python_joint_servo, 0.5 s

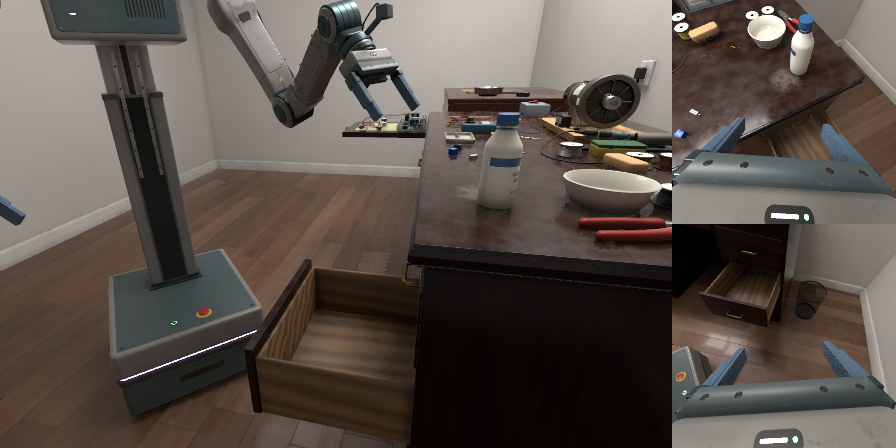R joints 7 22 98 61 -72 116, 586 -258 787, 46 61 -65, 86 -48 16, 110. L joints 20 21 105 8 -85 -165, 662 407 901, 62 21 -75, 25 -97 -6, 110. Torso joints 727. Camera 1233 -63 975, -79 46 -40, 51 86 -2
right.servo_j([0.120, 0.391, 1.712, 1.061, -1.252, 2.033])
right.gripper.move(0.110)
left.servo_j([0.352, 0.373, 1.826, 0.142, -1.490, -2.876])
left.gripper.move(0.110)
torso.move(0.727)

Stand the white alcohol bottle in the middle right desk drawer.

right.servo_j([0.119, 0.392, 1.713, 1.063, -1.251, 2.033])
left.servo_j([0.768, 0.220, 1.304, -0.032, -1.516, -2.823])
